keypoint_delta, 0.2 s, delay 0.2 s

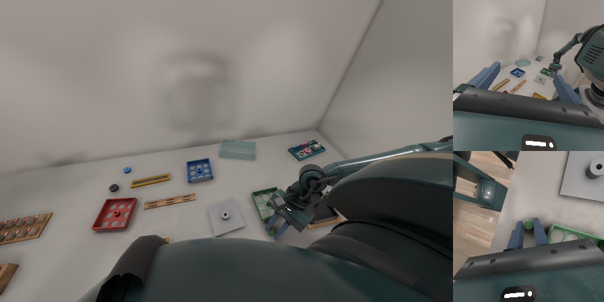R 143 515 166, -38 86 -34, -67 0 74, 21. L -422 203 40, 72 7 69, 69 7 -72, 110. Base. Head -25 45. Camera 534, 0 71 71, 100 0 0

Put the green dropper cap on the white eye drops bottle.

R500496500492500508508500491
